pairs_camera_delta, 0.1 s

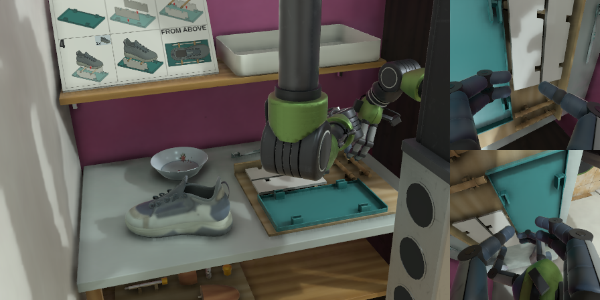R 333 3 1273, -34 90 27, 9 32 -94, 30, tips 0 -24 145, 12 23 146, -12 23 146. L 233 38 1322, -13 65 75, -13 -76 63, 36, tips 0 27 130, 12 -26 131, -12 -26 131. Base. Camera 1458, -5 -90 -42

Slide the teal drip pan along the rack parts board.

R: position x=+1 y=-1 z=-2 rotation rx=+0.3 ry=+0.4 rz=+1.4 grip=+1 thumb thumb_x=+0 thumb_y=+0 thumb_z=+0 index index_x=+0 index_y=+0 index_z=+0 middle middle_x=+0 middle_y=+0 middle_z=+0 | L: position x=+1 y=+2 z=-9 rotation rx=-0.3 ry=+0.4 rz=-2.1 grip=+8 thumb thumb_x=+0 thumb_y=+6 thumb_z=+0 index index_x=+0 index_y=-6 index_z=+0 middle middle_x=+0 middle_y=-6 middle_z=+0 | base forward=+0 left=+0 turn_left=+0.0
